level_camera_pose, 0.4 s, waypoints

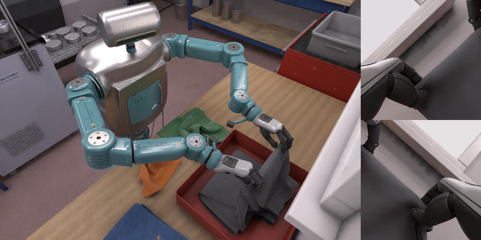R 230 652 319, 57 75 -34, 64 -66 -39, 1, tips 22 42 122, 17 61 125, 4 56 123. L 355 650 462, 46 75 -48, -52 67 54, 3, tips 16 -43 122, 20 -61 125, 4 -61 125. Base. Camera 867, 0 74 68, 100 0 0
R558663330557575466564434461001t500500500i500500500m500500500 L589663365546575452448567554003t500500500i500500500m500500500 B500500500

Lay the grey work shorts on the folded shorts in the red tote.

R539689346539589477576455454000t496520490i502479491m501495497 L570689382531589466438546563000t502480491i500518493m500508496
